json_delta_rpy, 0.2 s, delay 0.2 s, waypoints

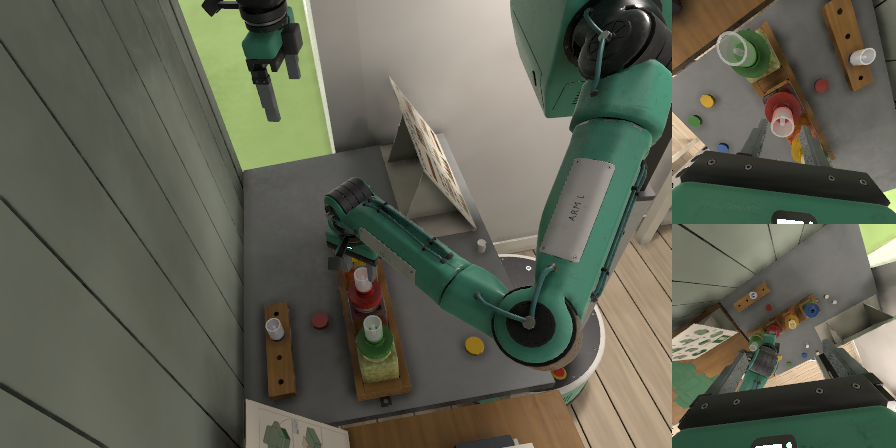R 594 187 613, 0 0 -100, -20 -98 0, 110. L 500 294 236, 0 0 -100, 86 -51 0, 48. Base. Camera 430 874 1062, 11 -65 -75, -99 -2 -13

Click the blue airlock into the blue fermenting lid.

{"right": {"position": {"x": 0.2, "y": -0.5, "z": -0.1}}, "left": {"position": {"x": 27.9, "y": 3.4, "z": 22.9}, "rotation": {"roll": 0.0, "pitch": 0.1, "yaw": -0.5}}, "base": {"forward": -0.9, "left": 0.0, "turn_left": 0.1}}
